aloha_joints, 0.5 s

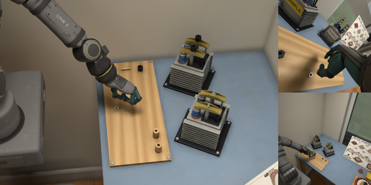R joints -82 43 -56 132 -4 5 74, 416 96 50, 0 0 -100, 87 -50 0, 12, tips 14 22 90, 15 57 91, 5 37 62. Torso joints 580. Base. Camera 355 -720 1071, 8 64 -77, 99 -12 0
[-1.433, 0.745, -0.969, 2.311, -0.073, 0.091, 1.292, 0.15, 0.014, 0.022, 0.090, 0.015, 0.057, 0.091, 0.005, 0.037, 0.062, 0.580, 0.000, 0.000, 0.000]

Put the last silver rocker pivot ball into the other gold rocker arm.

[-1.539, 0.797, -0.953, 2.376, -0.013, 0.061, 1.356, 0.15, 0.014, 0.022, 0.090, 0.015, 0.057, 0.091, 0.005, 0.037, 0.062, 0.580, 0.000, 0.000, 0.000]
